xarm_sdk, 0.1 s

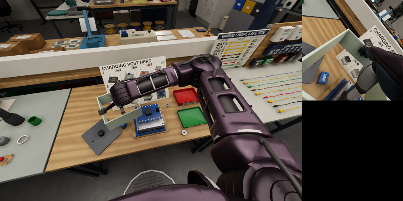R 454 64 220, 1 0 -100, 94 34 1, 81, tips 13 -28 91, 18 110 90, 4 108 92, -11 110 88, -26 105 70. Base. Head -13 51. Camera 125 -17 649, 61 -14 -78, -22 -98 0
arm.set_servo_cartesian([453.8, 64.4, 219.8, 179.6, -0.1, 109.7])
arm.set_gripper_position(850)
arm.move_thumb(12.6, -27.6, 91.3)
arm.move_index(17.8, 110.2, 89.8)
arm.move_middle(3.7, 107.9, 92.4)
arm.move_ring(-10.7, 110.1, 88.1)
arm.move_little(-25.7, 104.7, 70.4)
base.move(0.0, 0.0, 0.0)
head.move(-12.7, 51.5)

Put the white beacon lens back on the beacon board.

arm.set_servo_cartesian([459.3, 8.9, 233.8, 180.3, 0.0, 103.3])
arm.move_thumb(15.3, -42.5, 76.8)
arm.move_middle(1.7, 120.2, 83.4)
arm.move_ring(-10.5, 112.5, 86.3)
arm.move_little(-25.7, 105.4, 69.3)
base.move(0.1, -0.1, 0.0)
